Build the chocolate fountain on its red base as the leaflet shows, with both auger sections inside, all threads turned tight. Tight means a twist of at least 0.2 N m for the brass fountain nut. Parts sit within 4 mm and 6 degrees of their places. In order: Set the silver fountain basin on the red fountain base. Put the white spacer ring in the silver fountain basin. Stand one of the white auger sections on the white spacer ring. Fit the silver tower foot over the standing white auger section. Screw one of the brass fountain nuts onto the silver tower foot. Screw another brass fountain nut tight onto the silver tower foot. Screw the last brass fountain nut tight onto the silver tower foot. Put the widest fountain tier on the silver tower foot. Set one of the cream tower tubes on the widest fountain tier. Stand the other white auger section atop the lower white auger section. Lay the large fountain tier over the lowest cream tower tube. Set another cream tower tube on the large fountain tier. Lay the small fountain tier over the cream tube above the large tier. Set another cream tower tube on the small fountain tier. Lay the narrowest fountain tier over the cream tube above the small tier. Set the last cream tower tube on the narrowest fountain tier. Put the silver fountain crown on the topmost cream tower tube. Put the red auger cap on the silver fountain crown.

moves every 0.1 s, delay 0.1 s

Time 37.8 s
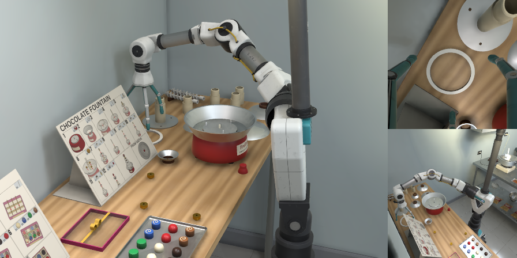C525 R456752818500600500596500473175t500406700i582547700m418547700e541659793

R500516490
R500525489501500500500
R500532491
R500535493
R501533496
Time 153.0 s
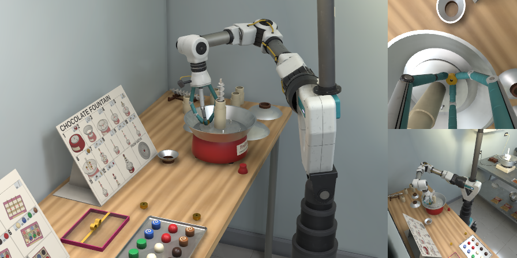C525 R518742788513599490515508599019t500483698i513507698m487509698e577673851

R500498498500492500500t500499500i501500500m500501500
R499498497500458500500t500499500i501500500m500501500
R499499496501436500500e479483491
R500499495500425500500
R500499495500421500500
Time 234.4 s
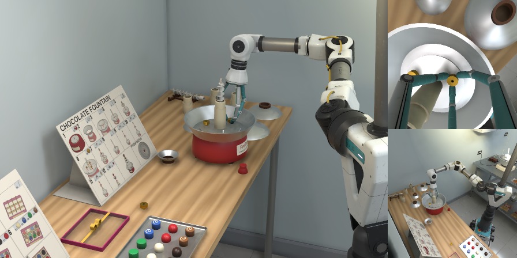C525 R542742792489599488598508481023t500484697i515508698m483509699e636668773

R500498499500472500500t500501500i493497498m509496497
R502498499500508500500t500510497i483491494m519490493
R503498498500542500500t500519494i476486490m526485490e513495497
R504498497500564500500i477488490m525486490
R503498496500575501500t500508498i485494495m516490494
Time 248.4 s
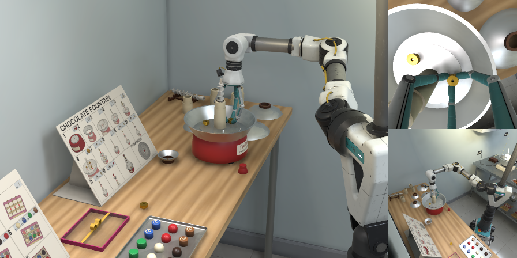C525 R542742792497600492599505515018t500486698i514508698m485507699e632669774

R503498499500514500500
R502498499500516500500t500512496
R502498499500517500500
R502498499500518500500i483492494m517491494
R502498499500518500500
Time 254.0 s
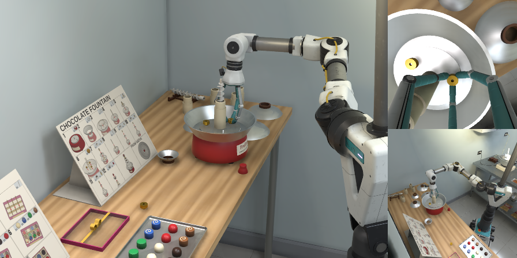C525 R542742792496600493600504501019t500485699i514507699m486509699e632668774

R502498498500518500500
R502498498500518500500i487496496m508493497
R502498498500517500500t500508497i486496495m509492496
R502498498500517500500t500509497i485495495m511491496
R502498498500517501500e501502501
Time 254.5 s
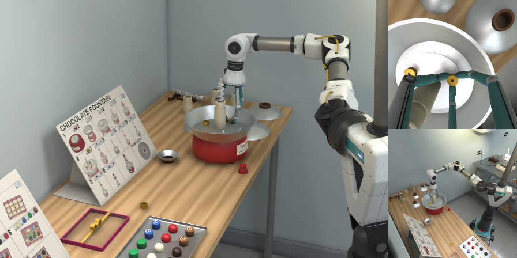C525 R542742792494600494597504478019t500485699i514507699m485508699e634666773

R501498498500518501500t500511497i484495495m513491495
R501498498500518501500i483495494
R501498498500518500500
R501498497500518500500t500510497i484495495m512491495
R501498497500517500500
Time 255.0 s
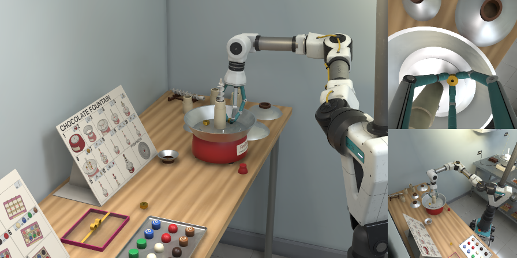C525 R542742792493600496589505456019t500485699i514507699m485508699e635665773

R501498497500512500500t500509497i485496495m511492495
hold
hold
R501498498
hold
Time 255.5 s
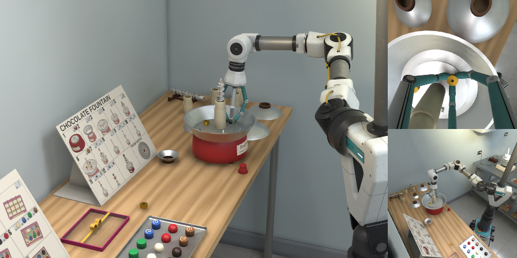C525 R542742792492600497583505444019t500485699i514507699m485508699e635664772

hold
Rt500505499i492498498m506496498
Rt500499500i500499500m501500500
Ri501500500m499500500
Rt500499500i501501500m499501500
Rt500499500i501502500m498501500
Rt500498500i502502500m497502500
Rt500494500i504504500m496502500
Ri503503500
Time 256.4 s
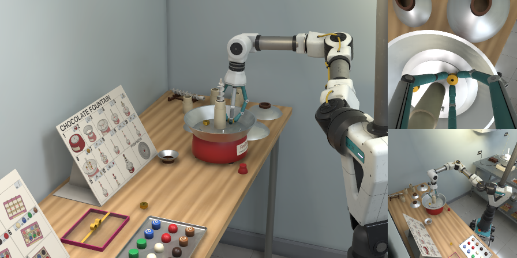C525 R542742792492600497583505444026t500481699i517509699m482510699e635664772

Ri502502500
hold
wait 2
R501499500499488502500t500502500i497498499m502499500
R501499501498475503500t500506498i492495497m507496498
R500499501498462503500t500501500i498499500m501500500
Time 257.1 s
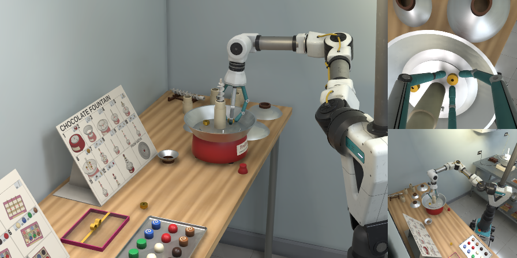C525 R542742792492600496584505446033t500477699i519511699m480511699e635664772

R500499501499455502500t500498501i503501501m498501501e490519507
R499498499501452500500i505503502
R499498499503454498500t500502501i499499501m501499501
R500498498503466498500t500505500i496498500m504498500
Rt500506500i495497500
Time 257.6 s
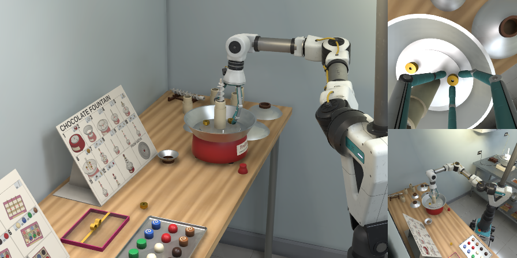C525 R542742792494599491600506498031t500478700i519511700m481511700e633669774

Rt500503499i497498499m503499499
Rt500508497i490494496m510494496
Rt500508497i489494496m511494496
R501498499500501500500i489494496m511494496
R501498499500505500500t500509497i486492495m514492495
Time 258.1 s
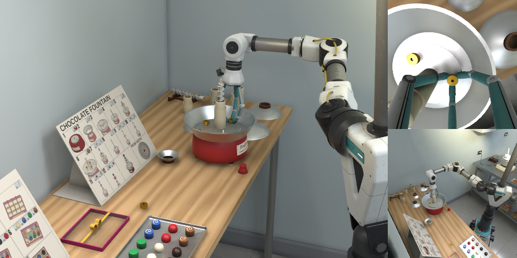C525 R542742792497600492599504516020t500485699i514508699m485508699e632670774

R502498499500510500500
R502498499500514501500t500509497i486493495
R502498499500517501500
R502498499500518501500
R502498498500518500500
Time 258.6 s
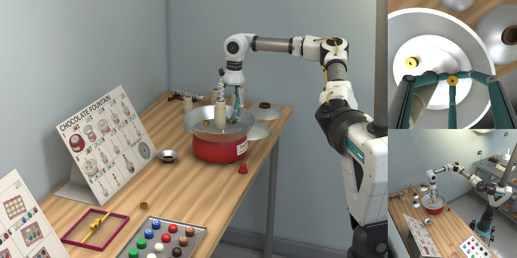C525 R542742792496600493600505503019t500485698i514507699m486509699e632669774

R502498498500518500500
R502498498500517500500
R501498498500517500500i485495495m513491495
R501498498500517500500
R501498498500518500500t500510497i483495495m513490495
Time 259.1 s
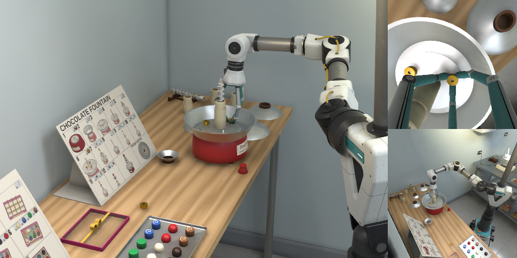C525 R542742792494600494598505480019t500485698i515507699m486509699e634667773

R502498498500518500500i483495494m514490495e500501500
R502498498500518500500
R501498498500518501500t500511496i482494493m515489494
R501498498500517501500t500513496i480493493m517488493
R501498498500517501500t500513495i479493492m518488492
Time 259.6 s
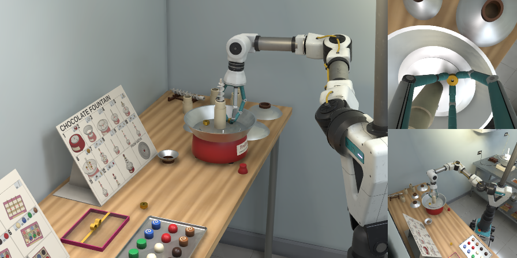C525 R542742792493600495590504458019t500485698i514507699m486508699e635666773

R501498498500512500500
hold
Rt500513496i478493492m518487492
Rt500514495i476492491m520486491
Rt500515495m520485491
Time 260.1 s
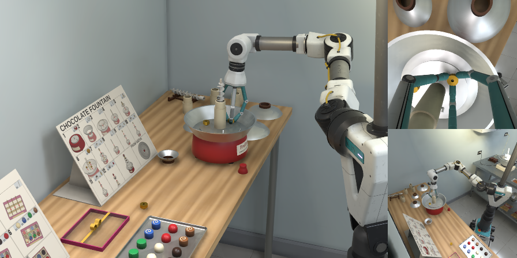C525 R542742792492600497583505445018t500486698i514507699m486509699e635665772

hold
Rt500511497i482494494m515489494
Rt500504499i494498498m505496498
Rt500499500i501500500m500501500
Rt500499500i501501500m499501500
Rt500498500i501501500m498501500
Rt500498500i501501500m498501500
Rt500497500i502502500m497501500
